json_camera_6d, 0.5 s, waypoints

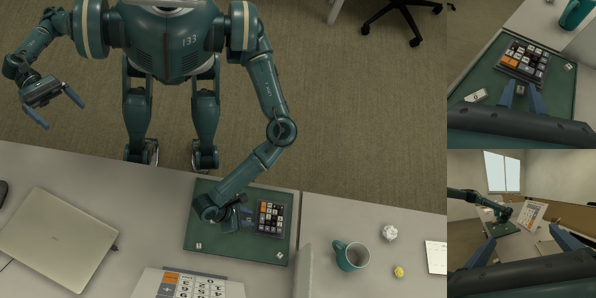R -448 -97 1218, 73 67 -16, -61 53 -59, 110. L 81 221 1380, 64 27 72, 8 91 -41, 27. Base. Camera 2117, 9 -42 -90
{"right": {"position": [-0.448, -0.097, 1.218], "rotation": [0.307, -0.524, -0.794, -0.612, 0.530, -0.587], "gripper": 0.110}, "left": {"position": [0.081, 0.221, 1.380], "rotation": [0.765, -0.321, -0.558, 0.082, 0.908, -0.410], "gripper": 0.027}, "base": [0.000, 0.000, 0.000]}

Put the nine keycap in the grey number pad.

{"right": {"position": [-0.448, -0.097, 1.218], "rotation": [0.307, -0.524, -0.794, -0.612, 0.530, -0.587], "gripper": 0.110}, "left": {"position": [0.081, 0.221, 1.380], "rotation": [0.765, -0.321, -0.558, 0.082, 0.908, -0.410], "gripper": 0.010}, "base": [0.000, 0.000, 0.000]}
